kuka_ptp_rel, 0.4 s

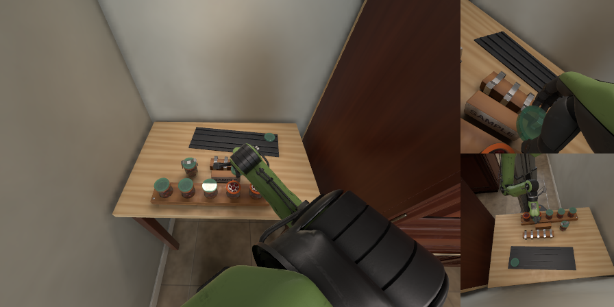R joints -2 25 130 -100 43, 421 -294 125, -1 0 -100, 81 -59 0, 52, tips 15 13 124, 24 80 126, 7 81 126, -10 42 56. Torso joints 808. Base. Camera 113 -44 698, 52 -36 -77, -57 -82 0

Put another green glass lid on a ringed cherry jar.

PTP_REL {A1 -6.72, A2 -4.43, A3 6.12, A4 4.12, A5 -9.25}
GRIP(37.4)
